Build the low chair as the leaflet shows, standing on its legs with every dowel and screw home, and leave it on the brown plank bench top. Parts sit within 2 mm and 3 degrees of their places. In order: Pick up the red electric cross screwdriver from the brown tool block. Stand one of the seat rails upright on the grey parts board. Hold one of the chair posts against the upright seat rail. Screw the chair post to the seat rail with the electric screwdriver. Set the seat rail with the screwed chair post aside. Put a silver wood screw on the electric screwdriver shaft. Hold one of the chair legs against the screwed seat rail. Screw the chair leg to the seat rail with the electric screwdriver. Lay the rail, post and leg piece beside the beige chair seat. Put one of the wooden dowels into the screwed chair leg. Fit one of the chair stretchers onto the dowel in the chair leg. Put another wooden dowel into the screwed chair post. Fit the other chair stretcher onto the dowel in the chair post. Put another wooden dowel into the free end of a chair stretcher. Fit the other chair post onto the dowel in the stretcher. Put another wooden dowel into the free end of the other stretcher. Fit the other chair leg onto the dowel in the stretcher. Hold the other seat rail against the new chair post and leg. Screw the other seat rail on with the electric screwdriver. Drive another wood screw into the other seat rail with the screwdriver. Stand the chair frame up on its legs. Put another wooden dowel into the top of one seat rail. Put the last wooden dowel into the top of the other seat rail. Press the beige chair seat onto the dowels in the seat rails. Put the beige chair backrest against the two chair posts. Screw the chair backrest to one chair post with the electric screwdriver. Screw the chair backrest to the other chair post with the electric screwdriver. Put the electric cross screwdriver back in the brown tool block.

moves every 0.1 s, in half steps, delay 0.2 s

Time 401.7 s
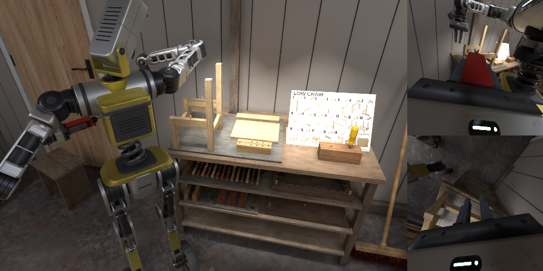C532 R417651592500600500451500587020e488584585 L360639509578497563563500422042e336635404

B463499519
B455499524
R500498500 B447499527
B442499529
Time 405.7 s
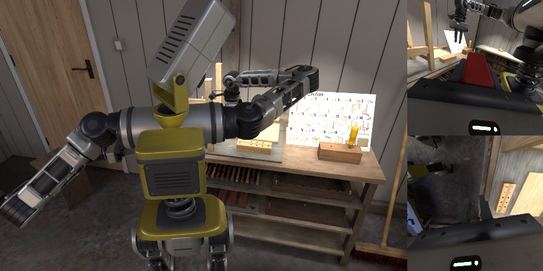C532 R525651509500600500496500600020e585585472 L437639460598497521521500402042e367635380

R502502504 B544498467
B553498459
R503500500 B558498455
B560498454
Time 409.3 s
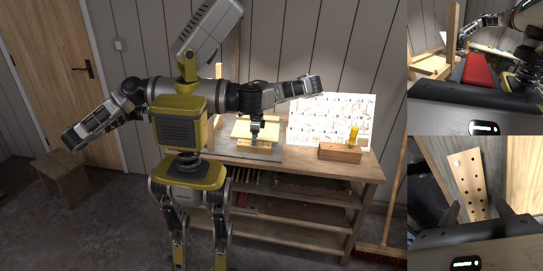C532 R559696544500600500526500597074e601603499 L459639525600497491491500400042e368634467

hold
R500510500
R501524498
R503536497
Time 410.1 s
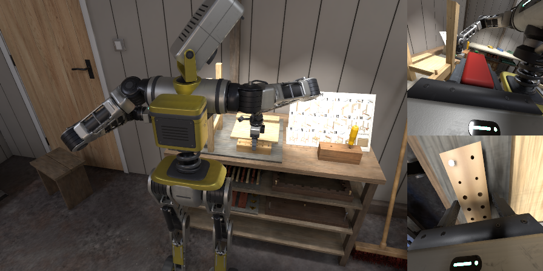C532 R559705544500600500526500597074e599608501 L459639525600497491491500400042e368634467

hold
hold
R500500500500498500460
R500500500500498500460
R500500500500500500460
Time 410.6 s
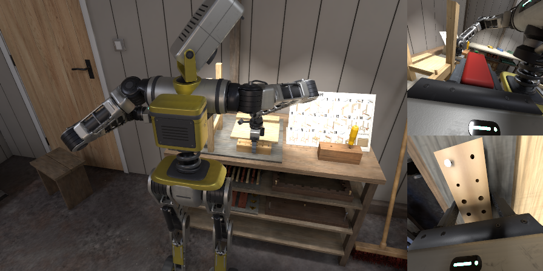C532 R559707544500600500525500597074e599609502 L459639525600497491491500400042e368634467

R500500500500502500490
R500500500500500500490
R500500500500500500490e499496504
Re499496504
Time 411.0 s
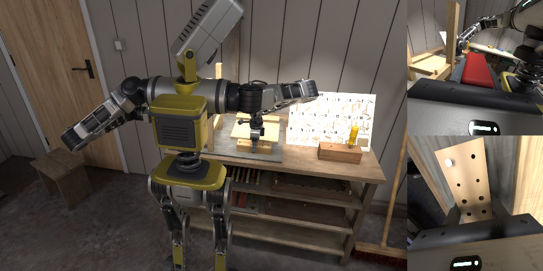C532 R559707544500600500525500597060e599609502 L459639525600497491491500400042e368634467

hold
hold
R500486500
R500470500
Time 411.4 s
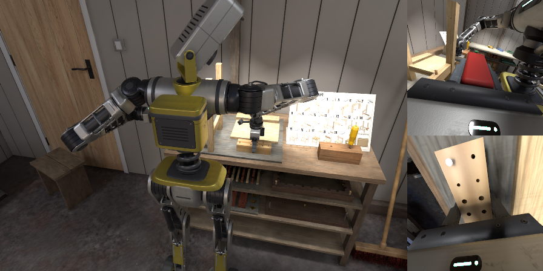C532 R559707544500600500525500597060e599609502 L459639525600497491491500400042e368635467

R500452503
R504442501500496500500
R517444495500484500500
R534454489499468502500
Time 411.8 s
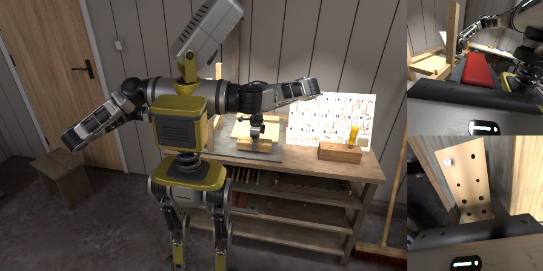C532 R559699544500600500525500597060e601604499 L459639525600497491491500400042e368635467

R555470483499450502500
R570484480499436502500e523482446
R576494479500428500500e520486447
R576502479500426500500
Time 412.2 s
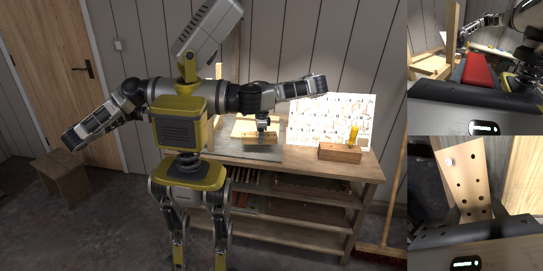C532 R569691541499600500495500600060e606599489 L459639525600497491491500400042e368634467

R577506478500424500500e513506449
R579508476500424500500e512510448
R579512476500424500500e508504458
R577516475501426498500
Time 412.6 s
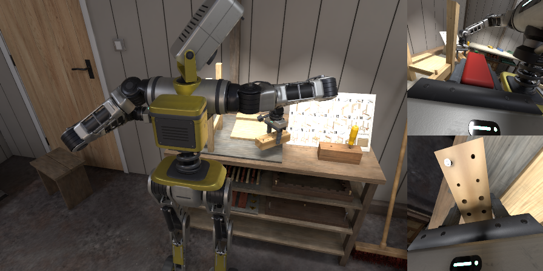C532 R586692536499600499442500581060e609600478 L459639525600497491491500400042e368635467

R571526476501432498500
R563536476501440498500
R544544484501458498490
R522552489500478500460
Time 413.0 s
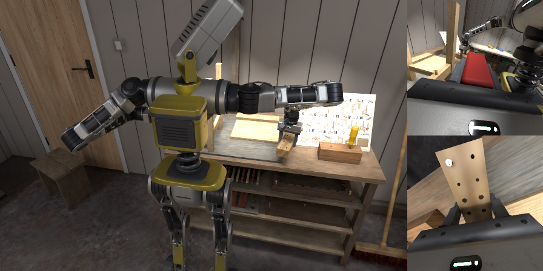C532 R602697531500600500408500540061e610601472 L459639525600497491491500400042e368635467

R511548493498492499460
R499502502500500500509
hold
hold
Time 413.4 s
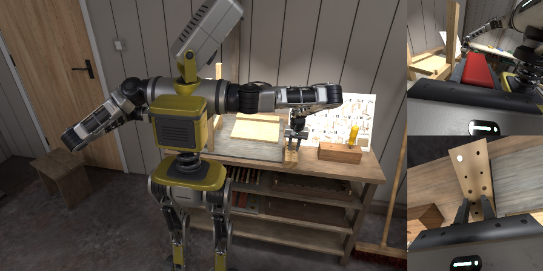C532 R606702530500600500404499527037e610603473 L459639525600497491491500400042e368635467

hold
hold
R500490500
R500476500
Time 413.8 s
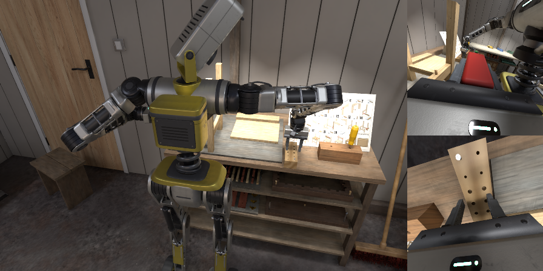C532 R606702530499600500404499527051e610603473 L459639525600497491491500400042e368635467

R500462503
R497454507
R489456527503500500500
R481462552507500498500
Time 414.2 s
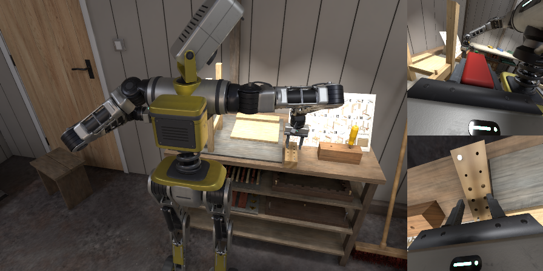C532 R606696530500600500404500527051e610601470 L459639525600497491491500400042e368635467

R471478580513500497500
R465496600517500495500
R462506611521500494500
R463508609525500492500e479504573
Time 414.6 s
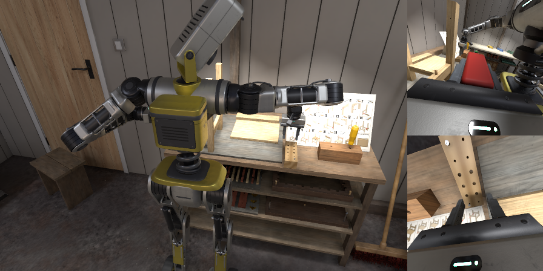C532 R601689544501600507404499527051e609600479 L459639525600497491491500400042e368635467

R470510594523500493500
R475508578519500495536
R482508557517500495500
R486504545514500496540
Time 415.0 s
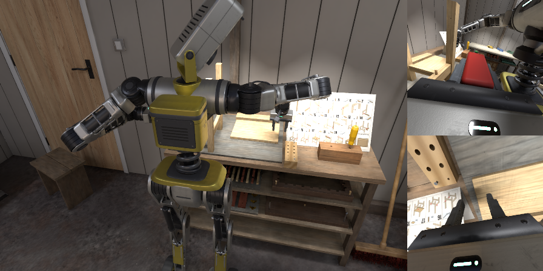C532 R594691566506597523404500527051e604602493 L459639525600497491491500400042e368635467

R487506544513500497515
R484506554515500497500
R476508574521500494500
R470508594525500492500
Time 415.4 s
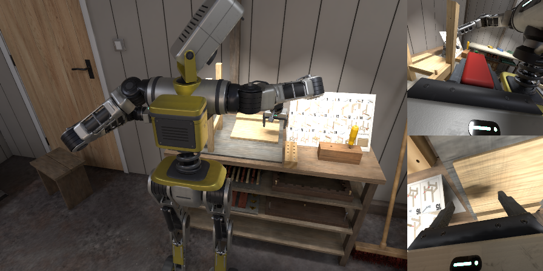C532 R590693577509594533404500527100e601605500 L459639525600497491491500400042e368635467

R467508607528500491500
R467508610530500491500
R467504607528500491500
R469502598522500495500
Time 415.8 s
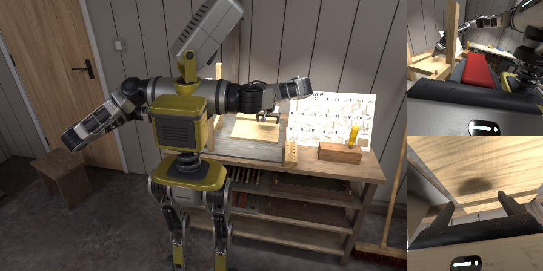C532 R584695598514585550404500527100e591612513 L459639525600497491491500400042e368635467

R476500574515500497500
R485498547
R495498522
R499498507501500498500
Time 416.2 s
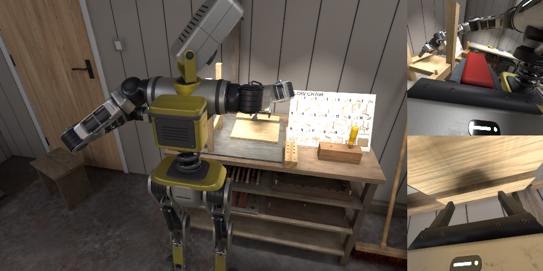C532 R577695617517577562404500527100e578617522 L459639525600497491491500400042e368635467

hold
hold
hold
R500514503
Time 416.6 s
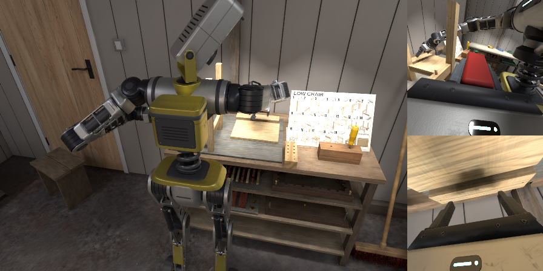C532 R577695619517577562404500527100e577618522 L459639525600497491491500400042e368635467

R500528503
R499538504
R500538503
R498530499
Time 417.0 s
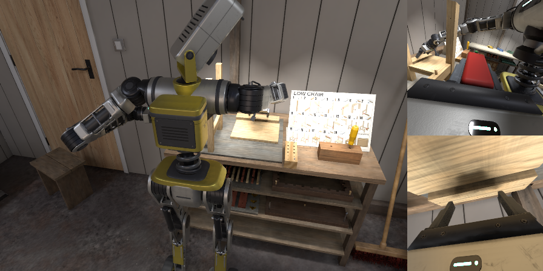C532 R577699619517577562404500527100e574621523 L459639525600497491491500400042e368635467

R498516496
R499508489
R497506485
R498510480
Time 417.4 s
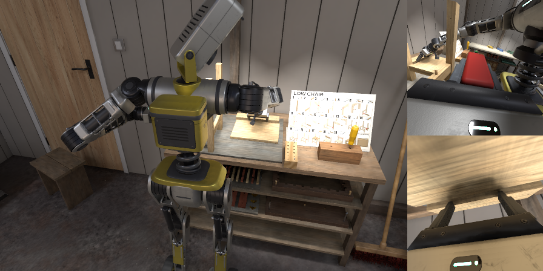C532 R577705619517576562404500527100e572624523 L459639525600497491491500400042e368635467

R493514474497500500500
R489516453490500502500
R485518433483500505500e539478480
R482516421481500505500
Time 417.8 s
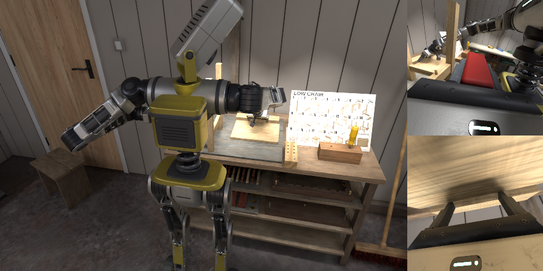C532 R576705614517577562404500527100e577623521 L459639525600497491491500400042e368634467

R480516414477500507500
R478516413477500507500
R479512415479500506500
R479512415479500506500
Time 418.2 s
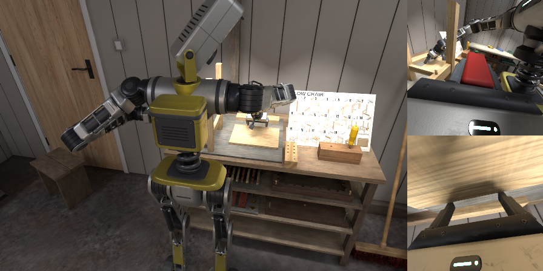C532 R572706599514584552404500527100e586617515 L459639525600497491491500400042e368634467

R480510414478502505500
R480510414477502507500
R479510415478500508500
R479508415479500506500
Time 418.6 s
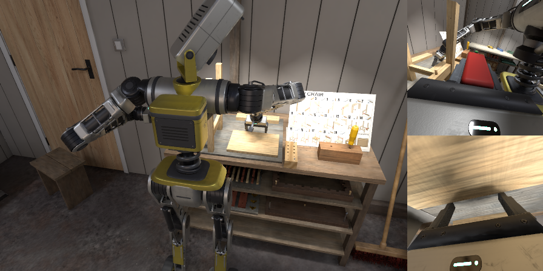C532 R567707582511591539404500527100e592614510 L459639525600497491491500400042e368634467

R480506420481500505500
R483506435482500503500
R488506451485500503500
R492502468490500502500
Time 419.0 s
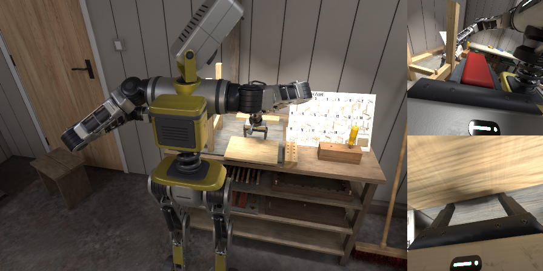C532 R563708566507596526404500527100e596612505 L459639525600497491491500400042e368634467

R496500479493500502500
R499494494
R501488506
R501472508
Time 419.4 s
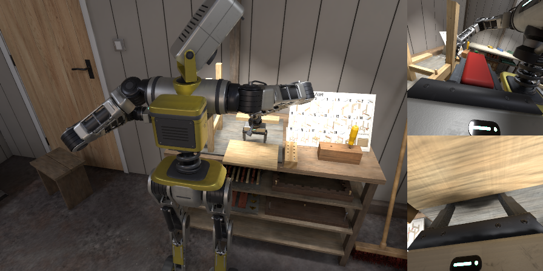C532 R562708560506598520404500527100e597612504 L459639525600497491491500400042e368634467

R502458504
R500454503
R500462503e507472498
R502478501e503482500
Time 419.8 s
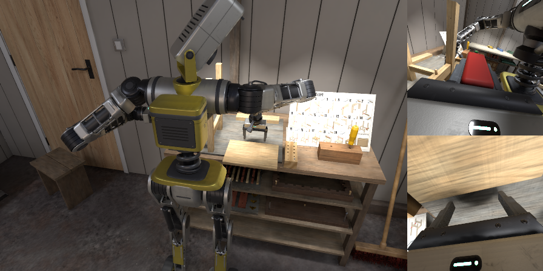C532 R562701561506598520404500527100e599608503 L459639525600497491491500400042e368634467

R500494500
hold
hold
hold
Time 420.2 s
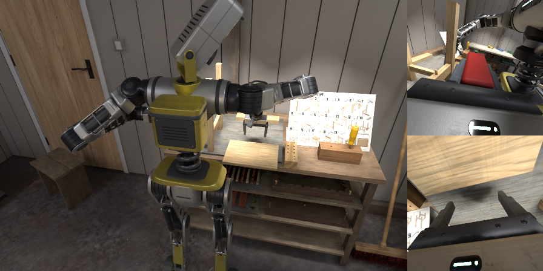C532 R562697561506598520404500527100e599606503 L459639525600497491491500400042e368634467

B499500499
B491500489
B476501472
R501498496 B462502456
R501496493 B454502447
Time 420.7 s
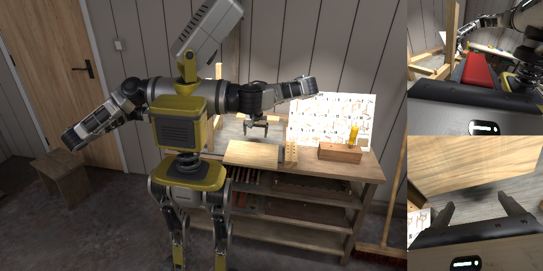C532 R564698557506598520404500529100e599606494 L460639523599497488488500401042e367634468

B454502448
L502500501 B462501457
B477501473
B490500490
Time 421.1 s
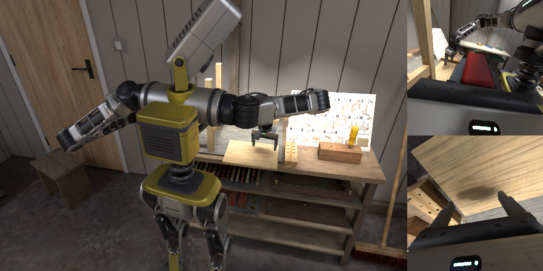C532 R570697524509598519410500543100e596606457 L462639506596497473473501404042e363635466

R499502507 L501500506 B488500498
B474500498
B462500496
B460500495
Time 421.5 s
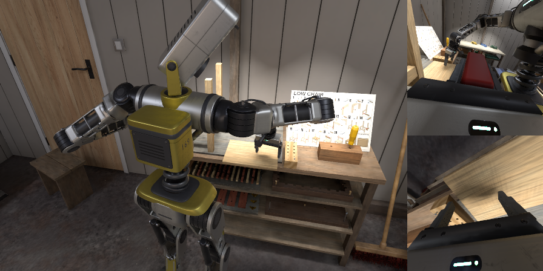C532 R570698515510598518411500547100e593606448 L462639501595497470470500405042e360635462

B470500496
B487500498
hold
hold
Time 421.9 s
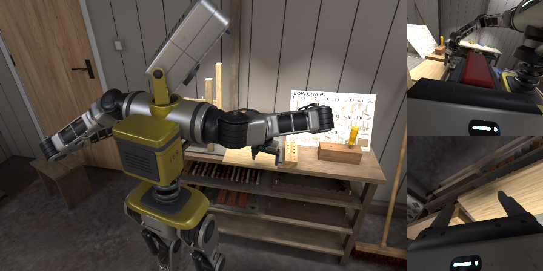C532 R564697499510598519412500548100e587606435 L455639486595497469469501405042e354634451

hold
R500500497
hold
hold
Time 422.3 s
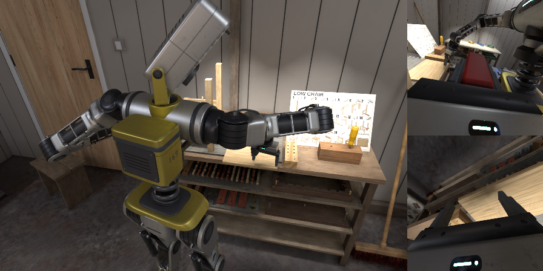C532 R564697500510598518412500548100e587606435 L456639488595497469469500405042e355634452

hold
R486498499496506505500
R470494496491516508500
R456480487482530516500
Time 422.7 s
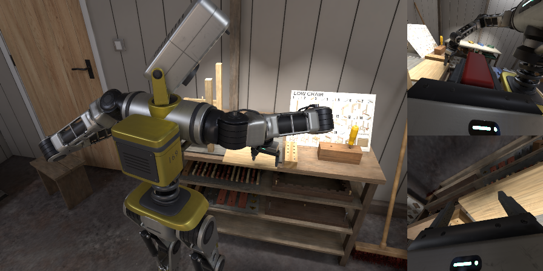C532 R564697500510598518412500548100e587606436 L456639488595497469469500405042e355634452

R448466478473546524500
R446456477464556528500
R447452473459560528500
R450450472456560529500
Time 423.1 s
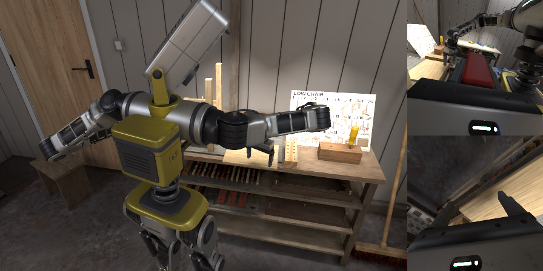C532 R554692496498600501429498571100e586605440 L456639488595497469469500405042e355634452

R453450472453558529500
R453454472450556529500
R455456473448554530500
R458456476446552528500e496508505
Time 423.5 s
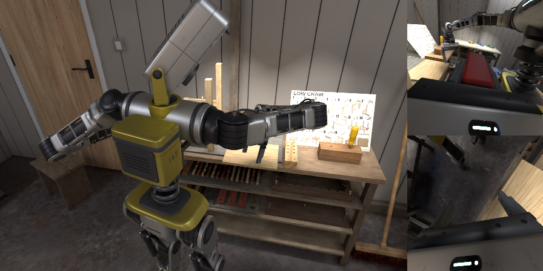C532 R543681490471592474466516593100e584605442 L456639488595497469469500405042e355634452

R459458477445550530500e496512505
R462460480444548531500
R464462481442546530500
R465464482441542532500
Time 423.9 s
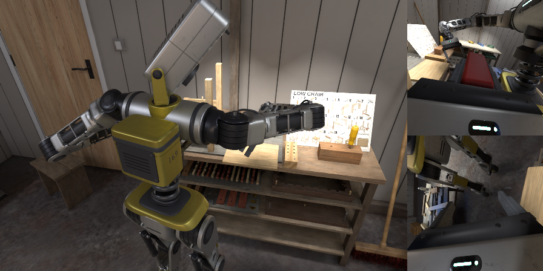C532 R534671485438567458496550586100e584608443 L456639488595497469469500405042e355634452

R469466485440540536500
R473470489438536538500
R475472493438534538500
R477474494439530540500e496536479
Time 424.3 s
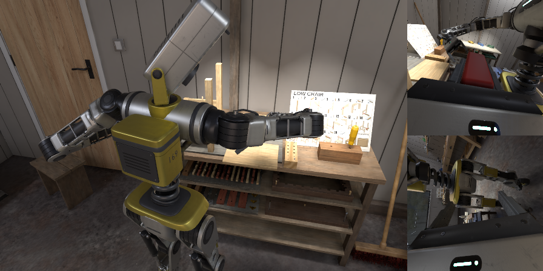C532 R526663482413528460502584555100e583616440 L456639488595497469469500405042e355634452

R481478498440528542486e495540478
R486482499445524543500e493540477
R490486500450520542460e492538478
R493492502456518539461
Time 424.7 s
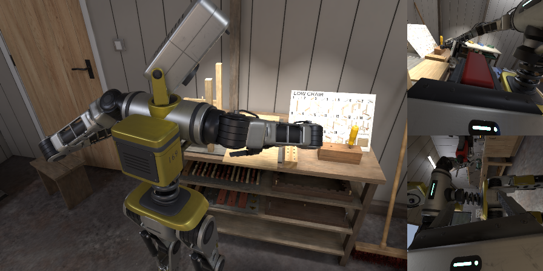C532 R522658481404479481477597508086e582625435 L456639488595497469469500405042e355634452

R495494503458516536483
R498496506457514540500
R498500509454514547500
R501504511453514555500
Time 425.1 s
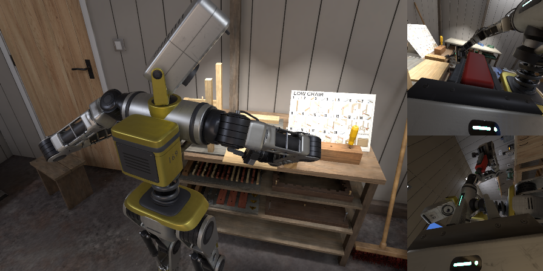C532 R521656481412452502453587485039e580633430 L456639488595497469469500405042e355635452

R506510512452512559500e472546480
R510516513452512562500e470546483
R512522517453512565500e467546481
R513528519456512567500e462546480
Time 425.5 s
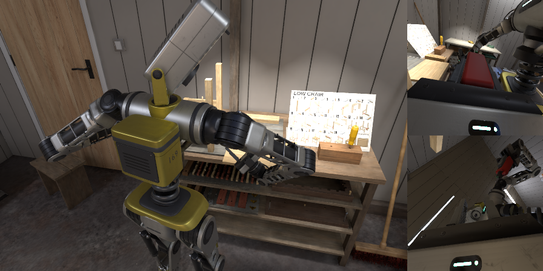C532 R522658484445424536417543464039e574644425 L456639488595497469469500405042e355634452

R518532520460510568500
R519540521462510569500
R519548524466510570500e453544472
R523554526468510572500e449542474
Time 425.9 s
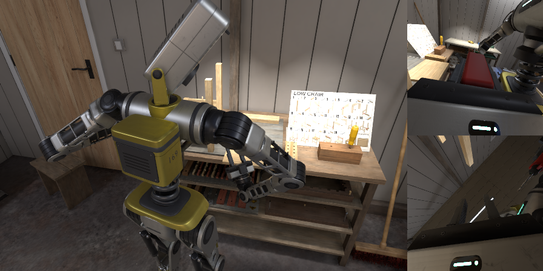C532 R525664488485422561407491465039e565653421 L456639488595497469469500405042e355634452

R524560527471510574500e454534483
R523566529473510574500e457528493
R523574532475510575500e458524497
R523580535479510576500e460520501
